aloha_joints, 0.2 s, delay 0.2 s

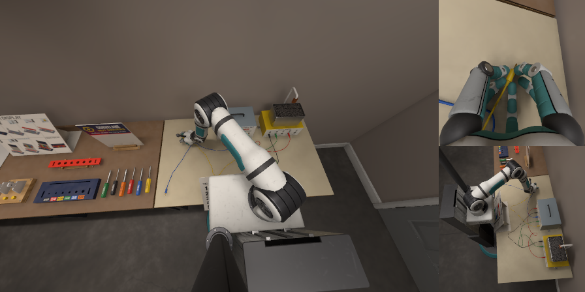R joints -32 76 89 -32 -30 120, 584 410 823, 40 57 -72, 65 -73 -22, 24, tips 0 -21 147, 19 -7 147, 12 16 146, -11 16 146, -18 -6 146. Torso joints 866. Base. Camera 5 185 1792, 45 -3 -89, -7 -100 0
[-0.562, 1.318, 1.547, -0.563, -0.523, 2.099, 0.15, 0.000, -0.021, 0.147, 0.019, -0.007, 0.147, 0.012, 0.016, 0.146, -0.011, 0.016, 0.146, -0.018, -0.006, 0.146, 0.866, 0.000, 0.000, 0.000]

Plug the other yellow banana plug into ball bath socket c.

[-0.561, 1.322, 1.545, -0.561, -0.526, 2.096, 0.08, 0.000, -0.013, 0.147, 0.011, -0.004, 0.146, 0.008, 0.011, 0.147, -0.009, 0.012, 0.147, -0.013, -0.004, 0.146, 0.866, 0.000, 0.000, 0.000]
